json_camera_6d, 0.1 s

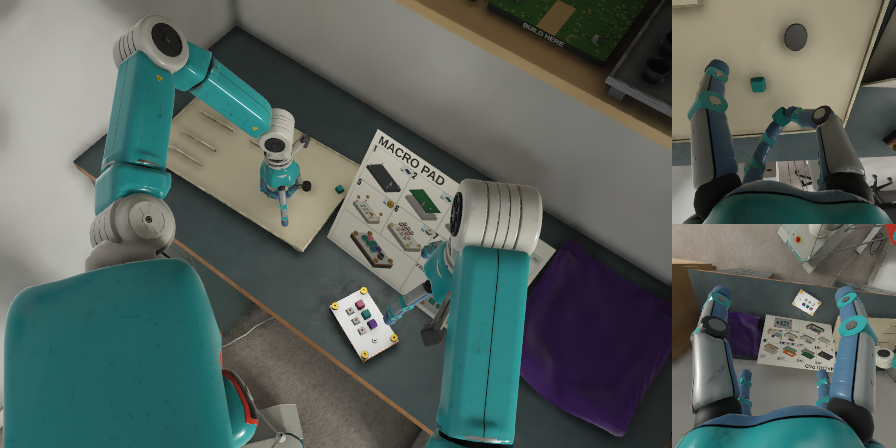R 136 98 736, -4 48 88, -26 -85 46, 126, tips 0 -73 123, 72 0 123, 0 72 123, -72 0 123. L -123 -67 1363, -3 54 84, 99 -10 10, 10, tips 0 12 122, 75 0 122, 0 -12 122, -76 0 122. Base. Camera 1245, 4 -48 -88
{"right": {"position": [0.136, 0.098, 0.736], "rotation": [-0.966, 0.204, -0.160, -0.256, -0.852, 0.456], "gripper": 0.126, "thumb": [0.000, -0.073, 0.123], "index": [0.072, 0.000, 0.123], "middle": [0.000, 0.072, 0.123], "ring": [-0.072, 0.000, 0.123]}, "left": {"position": [-0.123, -0.067, 1.363], "rotation": [-0.142, -0.837, 0.529, 0.989, -0.104, 0.101], "gripper": 0.010, "thumb": [0.000, 0.012, 0.122], "index": [0.075, 0.000, 0.122], "middle": [0.000, -0.012, 0.122], "ring": [-0.076, 0.000, 0.122]}, "base": [0.000, 0.000, 0.000]}

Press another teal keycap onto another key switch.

{"right": {"position": [0.136, 0.098, 0.736], "rotation": [-0.966, 0.205, -0.159, -0.256, -0.853, 0.456], "gripper": 0.126, "thumb": [0.000, -0.073, 0.123], "index": [0.072, 0.000, 0.123], "middle": [0.000, 0.072, 0.123], "ring": [-0.072, 0.000, 0.123]}, "left": {"position": [-0.130, -0.015, 1.335], "rotation": [0.084, -0.837, 0.540, 0.995, 0.095, -0.007], "gripper": 0.000, "thumb": [0.000, 0.002, 0.117], "index": [0.075, 0.000, 0.122], "middle": [0.000, 0.002, 0.115], "ring": [-0.076, 0.000, 0.122]}, "base": [0.000, 0.000, 0.000]}
